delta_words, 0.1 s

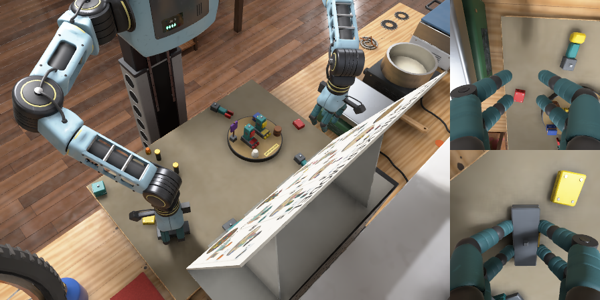R -120 903 385, 0 100 0, -22 0 98, 26, tips 19 -20 130, 19 22 131, -19 21 131, -19 -20 131. L 312 811 690, 0 100 0, -72 0 -70, 31, tips 19 24 131, 19 -24 131, -19 -23 131, -19 23 131. Base. Camera 1796, 2 81 58, 100 -2 0

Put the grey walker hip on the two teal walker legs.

R right 1 up 5 tipaway 0 close 15t500527487i500461477m500462478r500539477 L right 0 close 1t500500500i500500500m500500500r500500500 B500500500
